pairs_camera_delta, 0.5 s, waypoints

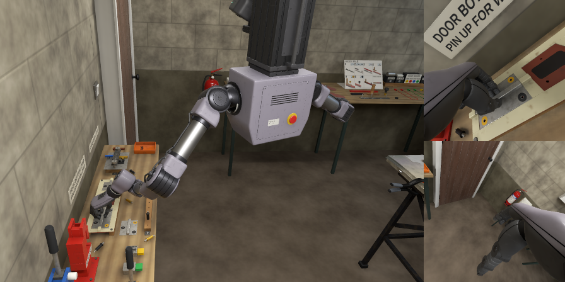R 349 -223 1923, -6 88 46, -46 -43 77, 96, tips 15 -12 123, 26 105 124, 5 106 125, -16 106 122, -40 102 103. L -487 329 1476, -8 90 44, 99 1 14, 8, tips 15 -34 124, 21 -57 125, 5 -57 125, -12 -43 56, -28 -40 51. Base. Camera 1892, 5 -88 -46

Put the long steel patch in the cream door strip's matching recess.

R: position x=+0 y=+0 z=+0 | L: position x=-1 y=+0 z=-2 rotation rx=+0.6 ry=+0.0 rz=+0.0 grip=-8 thumb thumb_x=+2 thumb_y=-19 thumb_z=-7 index index_x=-1 index_y=+12 index_z=-5 middle middle_x=+0 middle_y=+8 middle_z=-4 ring ring_x=+0 ring_y=+0 ring_z=+0 little little_x=+0 little_y=+0 little_z=+0 | base forward=+0 left=+0 turn_left=+0.0
